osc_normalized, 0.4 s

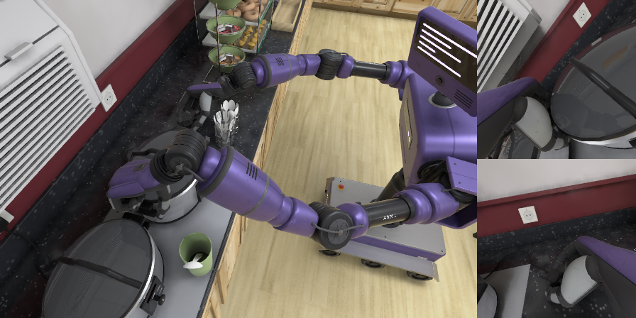R 1137 223 31, 26 63 -73, 91 -42 -4, 33, tips 26 41 218, 37 124 220, 3 75 130, -18 70 116, -37 68 105. L 1066 715 133, 7 22 -97, -100 0 -7, 50, tips 26 -28 218, 26 -132 217, 11 -77 130, -17 -70 116, -38 -68 104. Camera 660 1050 925, 17 -60 -78, -96 -28 1

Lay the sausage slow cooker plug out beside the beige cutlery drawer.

[0.002, 0.000, 0.000, 0.000, 0.000, 0.000, 0.70, 0.000, 0.059, 0.000, -0.018, 0.007, 0.001, 0.000, 0.000, 0.000, 0.000, 0.000, 0.000, 0.000, 0.000, 0.000, 0.000, 0.000, 0.000, 0.000, 0.000, 0.000, 0.62, 0.012, -0.159, -0.025, 0.018, 0.126, -0.006, 0.000, 0.006, -0.038, 0.000, 0.000, -0.031, -0.001, -0.004, -0.028]
